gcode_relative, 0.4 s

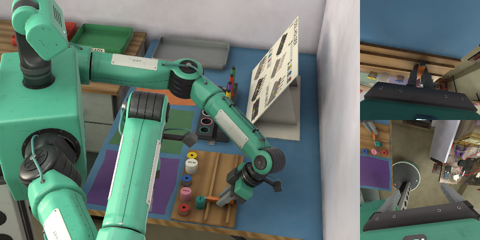R 277 -326 334, -8 0 -100, -1 -100 0, 110. L 522 -103 24, -54 20 -82, -35 -94 1, 14. Base. Camera 209 -1170 1158, 14 78 -60, 99 -17 0

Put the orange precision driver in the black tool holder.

T2 G91 G1 X0.4 Y0.5 Z17.4 A0.0 B0.0 C0.0 S9.4
